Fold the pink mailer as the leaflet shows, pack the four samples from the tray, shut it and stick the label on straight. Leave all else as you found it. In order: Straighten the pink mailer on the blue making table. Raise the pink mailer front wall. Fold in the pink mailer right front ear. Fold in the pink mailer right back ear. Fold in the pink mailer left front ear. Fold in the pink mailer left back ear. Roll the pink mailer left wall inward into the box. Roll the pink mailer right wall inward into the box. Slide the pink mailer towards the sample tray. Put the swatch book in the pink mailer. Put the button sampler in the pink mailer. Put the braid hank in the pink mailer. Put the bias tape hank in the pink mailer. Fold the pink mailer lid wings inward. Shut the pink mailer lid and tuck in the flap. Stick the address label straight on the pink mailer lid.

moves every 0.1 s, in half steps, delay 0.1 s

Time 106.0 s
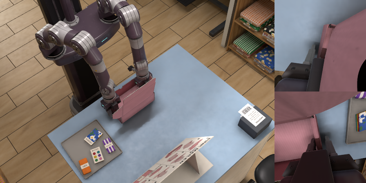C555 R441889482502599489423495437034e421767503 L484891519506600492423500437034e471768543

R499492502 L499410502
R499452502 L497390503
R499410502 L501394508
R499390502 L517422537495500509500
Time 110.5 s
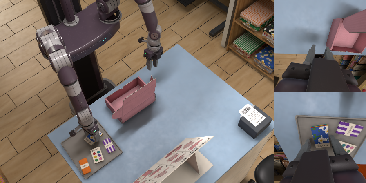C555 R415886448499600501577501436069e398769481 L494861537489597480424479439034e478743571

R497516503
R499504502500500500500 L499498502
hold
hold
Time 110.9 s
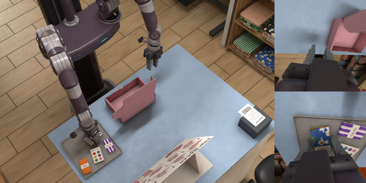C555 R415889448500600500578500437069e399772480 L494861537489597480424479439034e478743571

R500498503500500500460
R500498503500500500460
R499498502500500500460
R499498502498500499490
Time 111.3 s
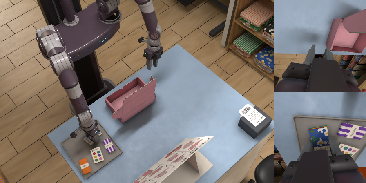C555 R415889448500600500578500437055e399772480 L494861537489597480424479439034e478743571

R499496502498500499490
R499482502500500500490
R499466502
R499460502
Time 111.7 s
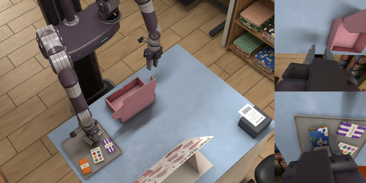C555 R415887448500600500578500437055e398771480 L494861537489597480424479439034e478743571

R499460502
R499476502
hold
R499498502
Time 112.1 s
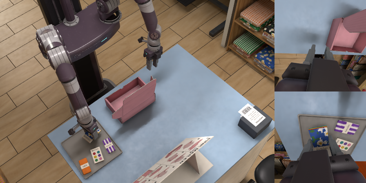C555 R415880448500600500578500437055e397766482 L494861537489597480424479439034e478743571

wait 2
R500498503
hold
R500498503
hold
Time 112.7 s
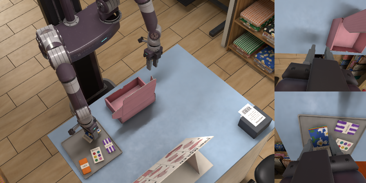C555 R415880448500600500578500437055e397766482 L494861537489597480424479439034e478743571

hold
R502466507500508500500
R507440513500518500500
R516450525500532500500
R521474535500546500500
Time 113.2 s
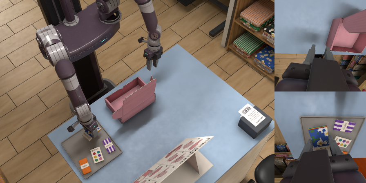C555 R416874449500600500573500432055e397760485 L494861537489597480424479439034e478743571

R523488539500552500500
R523490539500552500500
R521488538500552500500
R523486539500552500500
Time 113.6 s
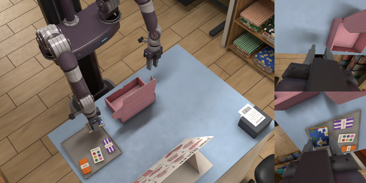C555 R421870457500600499544499410055e400756490 L494861537489597480424479439034e478743571

R523486539500552500500
R521488540501552498500
R521488538501552498500
R523488539500552500500
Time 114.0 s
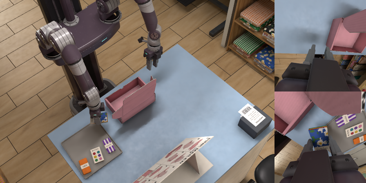C555 R426868465500600499505499400055e403752496 L494861537489597480424479439034e478743571

R523488539500552500500
R521488538500552500500
R521488538500552500500
R523488539501552498500
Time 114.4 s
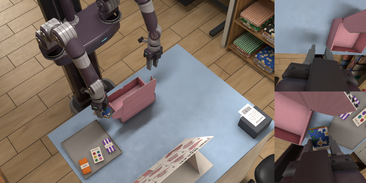C555 R431866474499600499465499406055e406749501 L494861537489597480424479439034e478743571

R529488541501550498500
R536492542500544500500
R556496548500530500500
R577500554501518498500
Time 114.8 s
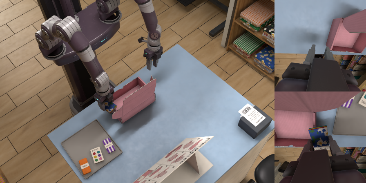C555 R437864483499600499434499425055e410748507 L494861537489597480424479439034e478743571

R584504558501512498500
R586504559500512497500
R587502558500512497500
R586504556501512498500
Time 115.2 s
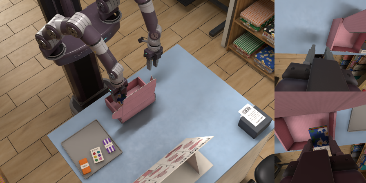C555 R455864495499600499425499434055e420751515 L495861537489597480424479439034e478743571

R578518550501510498500
R568536540500506497500
R545558524500504497500
R524574509
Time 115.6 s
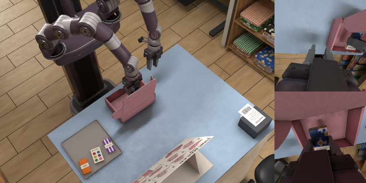C555 R472869506499600500420499440055e430759522 L495861538489597480424479439034e478743571

R509576502
R500568500
R496552499
R496536499
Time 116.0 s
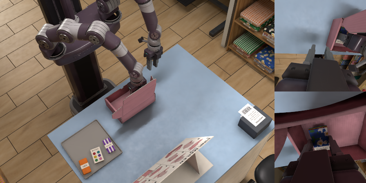C555 R475885508499600500420499441055e436772521 L495861537489597480424479439034e478743571

R497516500
hold
R498500499
hold
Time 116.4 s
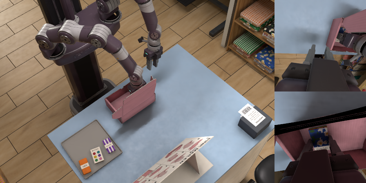C555 R475889508500600500420500440055e437776521 L494861538489597480424479439034e478743571

R497500497500500500512
hold
R497500497498498499500 L496498499501498498500
R496498499
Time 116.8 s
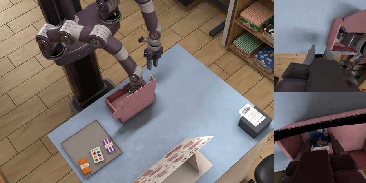C555 R475890507500600500420500440067e437776521 L495861538489597480424479439034e478743571

R496492499
R497468500
R497440500
R497414500
